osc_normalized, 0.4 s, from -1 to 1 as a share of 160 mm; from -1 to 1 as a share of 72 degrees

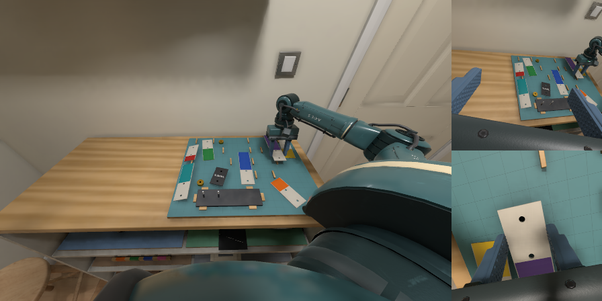R 405 -483 47, -13 6 -99, 49 87 -1, 49. L 344 133 422, 63 -66 -41, -72 -70 3, 110. Base. Head -31 40. Camera 103 -44 468, 66 -39 -64, -51 -86 0

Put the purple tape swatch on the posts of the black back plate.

[0.018, 0.311, 0.178, -0.008, -0.013, -0.239, 0.35, 0.000, 0.000, 0.000, 0.000, 0.000, 0.000, -1.00, 0.000, 0.000, 0.000, 0.000, 0.000]
